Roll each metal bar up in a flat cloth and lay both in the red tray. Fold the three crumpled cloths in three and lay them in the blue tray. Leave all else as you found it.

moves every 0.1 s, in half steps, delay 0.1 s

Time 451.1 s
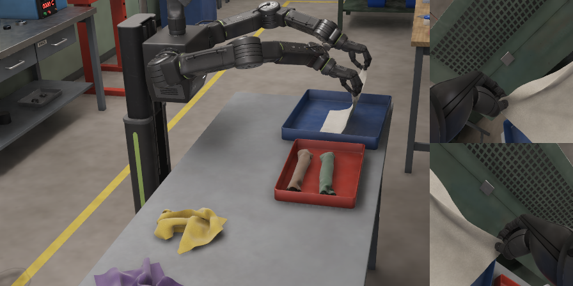C525 R612690746532594488588466467000t513537602i517550604m503549605r489545602l477546592e517639714 L630684794532594488412534533000t513464602i517452605m503454604r490457602l476455592e547646865

hold
hold
hold
R487498501501500503500 L486498503503500503500
R476498505502500505500 L476498505504500506500
R468498508505500509500 L468498508504500511500
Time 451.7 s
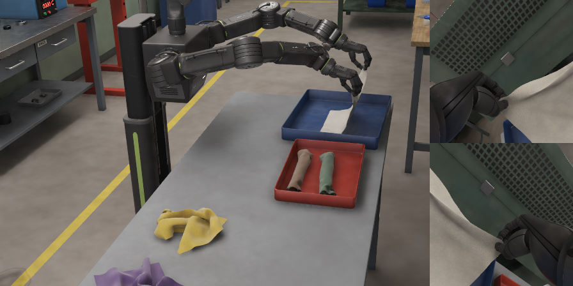C525 R611690746531594488588466467000t513537602i517550604m503549605r489545602l477546592e517639714 L630684794532594488412534533000t513464602i517452605m503454604r490457602l476455592e547646866

R466498509504500511500 L466498509504500511500
R466498509505500513500 L466498509504500511500
R467498510503500512500 L466498509504500511500
R467500510504500511500 L466500509504500511500
R467502510503500508500 L466502509504500511500
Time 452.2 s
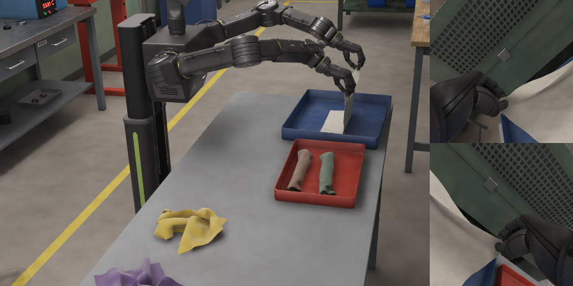C525 R605690748525596491590474466000t513537602i517550604m503549605r489545602l477546592e515637712 L623684796525596491410527534000t513464602i517452605m503454604r490457602l476455592e545644869

R466506507503500508500 L467506510505500509500
R466510507503500508500 L466508507503500508500
R466514507503500508500e496496494 L468512508503500508500
R467516510503500508500 L466516507503500508500
R467520510503500508500 L467520510503500508500
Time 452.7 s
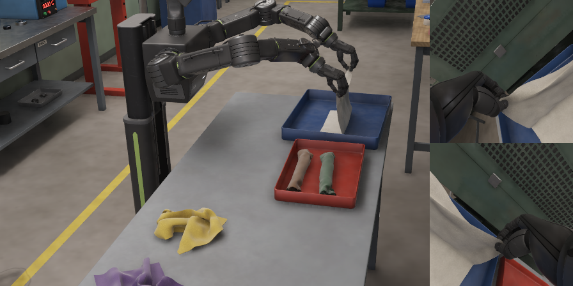C525 R598692750519598493591479465000t513537602i517550604m503549605r489545602l477546592e514636710 L617686798519598493408520535000t513464602i517452605m503454604r490457602l476455592e543644872

R466524507503500508500 L466524509503500508500e496500509
R466528507503500508500 L467528510503500508500
R466532507503500508500 L468530508503500508500
R468534508503500508500 L468534508503500508500
R468538508502500510500 L468536508503500508500
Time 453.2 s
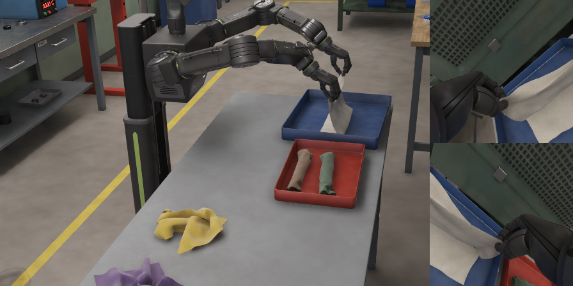C525 R592697752514599495592485465000t513537602i517550604m503549604r489545602l477546592e514637708 L610691800514599495407515535000t513464602i517452605m503454604r490457602l476455592e542645875

R468540508503500508500 L467540510503500508500
R467542510505500509500 L466542507503500508500
R467544510505500509500 L468546508503500508500
R468546508503500508500e504518500 L468546508503500508500
R468550508503500508500e506518502 L470548509503500508500
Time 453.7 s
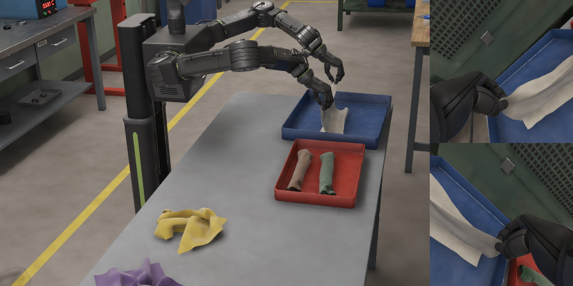C525 R586705754508600497593491465000t513537602i517550604m503549604r489545602l477546592e514640707 L604700802508600497407509535000t513464602i517452605m503454604r490457602l476455592e541647878

R471548507503500508500 L468548508503502508500
R478536506 L478534506
L486518503502500505500
L494506499501500503500
hold
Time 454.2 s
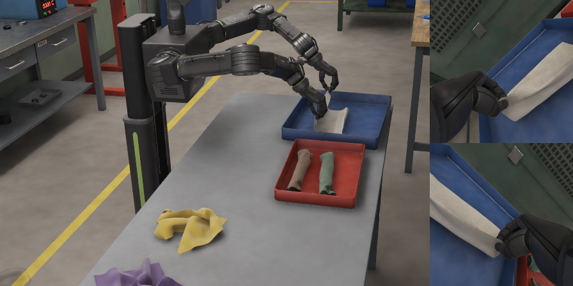C525 R581714755503600499593496464000t513537602i517549604m503549605r489545602l477546592e515643707 L599708804504600499407504536000t513464602i517452605m503454604r490457602l476455592e541650879

hold
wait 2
R504504495501498503500 L506506496501498503500e510496482
R511508494503498508500 L515514491504498506500e516498472
R517514490504498511500 L523522488504498511500e520500465
R519514491504496511500 L523524486504498511500e520506463
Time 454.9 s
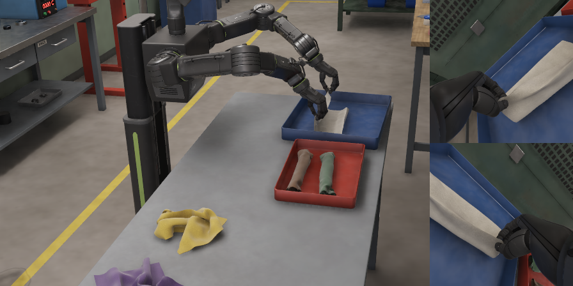C525 R582715755502600499594498465000t513537602i517549604m503549605r489545602l477546592e515644707 L600709804502600499406502535000t513464602i517452605m503454604r490457602l476455592e542650877

R519516491504496511500 L524524489504496511500e518504464
R519514491504496511500 L522524490504496511500
R517516490504498511500i500492498 L522524490504496511500
R517516490504498511500 L522524490504498511500
R517516490504498511500m501496499 L522524490504498511500
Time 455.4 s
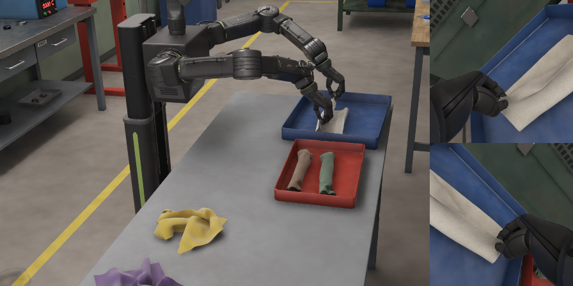C525 R586718754493600502594507467000t513537602i517549604m503549604r489545602l477546592e516648708 L605715802493600502406493533000t513464602i517452605m503454604r490457602l476455592e546651870

R519516491504498511500 L522524490504498511500
R518516493504498511500t502511496 L520524489504498511500
R517516492504498511500i499492497 L519524491504498511500
R515518491504498511500m500496498r500499500 L519524491504498511500
R515516491504498511500t501512495i499491497l500499500 L518524493504498511500
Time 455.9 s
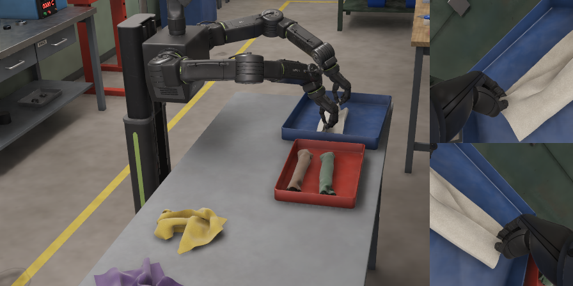C525 R590722752485599505594516469000t513538602i518549605m504549605r489545602l477546592e518652710 L610720800485599505406484531000t513464602i517452605m503454604r490457602l476455592e549654863

R514518493504498511500m500495498 L517524492504498511500
R516516494504500511500 L517522492502498510500
L509516493
Rt502512495 L503508497501500503500
hold
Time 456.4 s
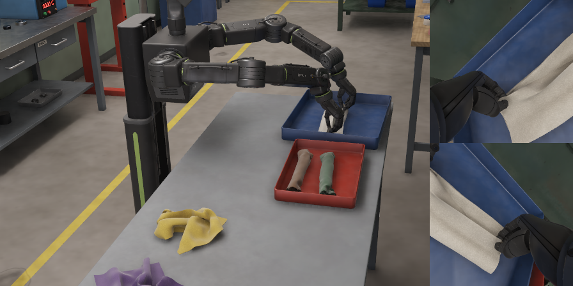C525 R593726751477597507592524470000t513538603i518549605m503549605r489544602l477546592e519657714 L614725798477597507408476530000t513464602i517452605m503454604r490457602l476455592e551658856

L498498499
Rr500499500
hold
hold
R501500498t501510495r500501500 L498498499501500498500t501490496i500509497
R502500496499500497500t501503499i500495499m500498499r500504500l500503500 L501496498499500497500t501497499i500504498m500499500r500497500l500497500
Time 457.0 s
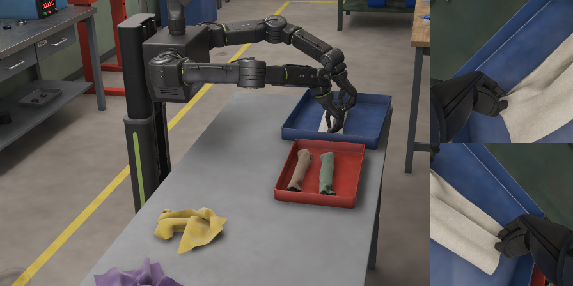C525 R593726751477597507592524470000t513538603i518550605m503549605r489543602l477545592e519657714 L614725798477597507408476530000t513464602i517452605m503454604r490457602l476455592e551658855

R503502497498498495500t500492501i500501500m500502500r500508500l500506500 L503496497500500496500t500505502i501499500m500496501r500493500l500495500
R503502497t500491502 L505498498498500495500t500509502i500497500m500495501r500492500l501492500
R506500496498500495500t500485502i499507500m500508500r500509500l500507500 L503498497t500512502i500494500m500493501r500492500l500493500
R506500496498500495500t500493501i500502500m500502500r500503500l500504500 L503498497498500495500t500507501i500496500m500497501r500496500
R506498496t500492500i500506500m500506500r500506500l500508500 L503498497498500495500t500507500i500494500m500495500r500495500l500494500
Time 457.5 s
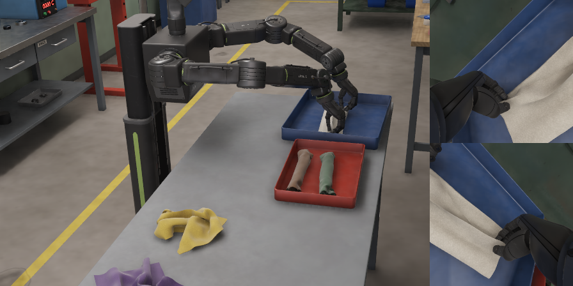C525 R595726750479598506593522470009t513529604i518551605m503551605r489551602l477552592e520658714 L615725798479598507407478530009t513471604i517450605m503449605r490449602l477448592e551658855

R503498497500500496500t500499500i500501500m500501500r500502500l500503500 L503498497498500495500t500502500i500497500m500498500r500497500l500496500
R504498495500500496500t500494500i500507500m500507500r500507500l500508500 L503498499500500496500t500505500i500495500m500495500r500494500l500494500
R506498496499500493500t500498500i500502500m500502500r500502500l500502500e500496504 L503496499500500496500t500502500i500498500m500497500r500497500l500497500
R506490496497500492500t500493500i500507500m500507500r500507500l500507500 L501488498499500493500t500505500i500495500m500495500r500495500l500495500
R506478496496500489500t500498500i500501500m500501500r500501500l500501500 L502478496496500489500t500503500i500498500m500498500r500498500l500498500
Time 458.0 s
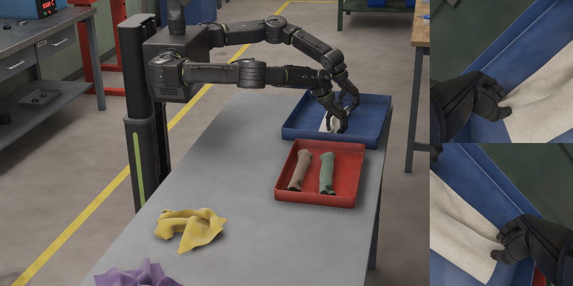C525 R596726750482598506594518470025t513521605i518558605m503558605r489559602l477560592e520658715 L616725798482598506407482530023t513478604i517443605m503443605r490442602l476441592e551658855

R503464497496500489500t500495500i500505500m500505500r500505500l500505500 L501464498497500488500t500505500i500495500m500495500r500495500l500495500
R501452498497500488500 L498454499497500488500t500503500i500498500m500498500r500498500l500498500
R498446499497500488500 L494448499497500488500t500503500i500497500m500497500r500497500l500497500e491472520
R493444501497500486500 L488444502495500487500t500502500e492470523
R486442503496500485500 L481444503495500487500
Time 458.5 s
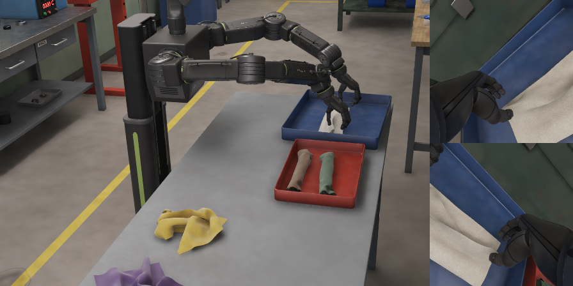C525 R598720749490599503595510470035t513516605i518563605m503563605r489564602l477565592e519653713 L617719797490599503405490531032t513483604i517439605m503438605r489438602l476436592e550655858

R481440505496500485500 L475442507496500485500i500499500m500499500r500499500
R473438506495500487500e485452485 L467440510496500485500t500501500
R468434508495500487500 L460436513496500485500l501499500
R461430509495500487500 L452434514495500487500
R458430512497500488500 L450434515495500487500
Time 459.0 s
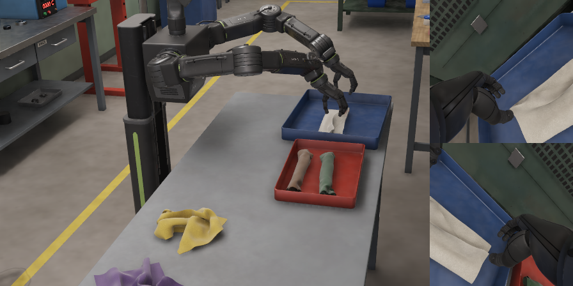C525 R595708750501600500595499470035t513515605i518563605m503564605r489564602l477566592e516643709 L613707799501600500405501531035t512484604i517437605m503437605r489436602l477435592e547649867

R468448508498500490500 L461452509
L476472505
R493490501 L491490500
hold
hold
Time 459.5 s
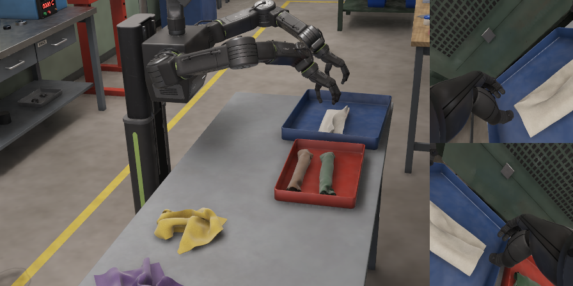C525 R590698752507600498595493470035t513515605i518563605m503564605r489564602l477566592e513637706 L606698801507600498405507531035t512485604i517437605m503437605r489436602l477434592e543646874

hold
hold
hold
R496498498 L496498498
hold
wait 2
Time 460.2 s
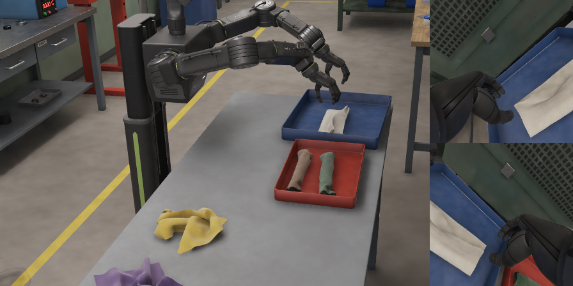C525 R590698752507600498595493470035t513515605i518563605m503564605r489564602l477566592e513637706 L606698801506600498405507531035t512485604i517437605m503437605r489436602l477434592e543646874

R503530497500498500500
R510562498500496500500t500501500i500499500m500499500r500499500l500499500e514532508
R514584497500494500500
R514586497t500502500
R509578500501494498500t500501500r500499500
R505566498501494498500
